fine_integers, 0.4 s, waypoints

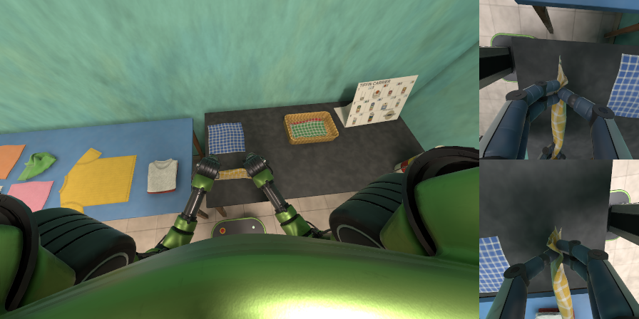R 411 -100 140, 0 0 -100, -100 3 0, 0, tips 0 -8 143, 12 4 145, -12 4 145. L 411 88 162, 0 0 -100, 100 -2 0, 0, tips 0 7 142, 12 -7 144, -12 -5 144. Base. Camera 93 -7 962, 43 -5 -90, -11 -99 0
41103,-9958,14027,-21866,22543,19,0,0,-775,14293,1151,391,14502,-1152,441,14503,41052,8753,16183,-22441,-21931,13,0,0,658,14192,1151,-707,14420,-1151,-528,14417,0,0,0

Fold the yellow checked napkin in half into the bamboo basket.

40111,-9818,17656,-22018,22385,38,0,0,-167,14049,1152,-293,14199,-1151,-236,14207,40222,9068,18181,-22371,-22006,20,0,0,211,13988,1151,-281,14250,-1151,-212,14241,-8,2,0
